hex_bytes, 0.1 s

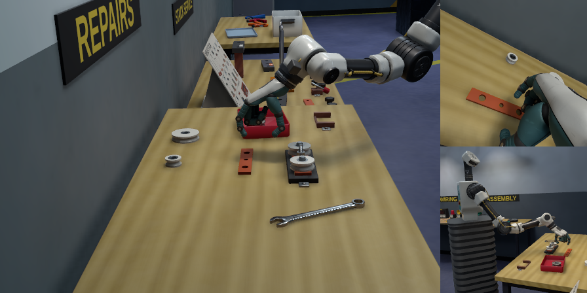R 76 463 1390, -6 99 -15, -98 -2 21, 40, tips 16 10 116, 15 85 120, 6 44 74, -10 40 66, -21 39 59. Base. Camera 534, -1 33 94, 100 4 0

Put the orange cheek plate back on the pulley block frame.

7FD86E873821786797B2D7FB7DB80B8027DF7F9800800800800800800800800800800800800
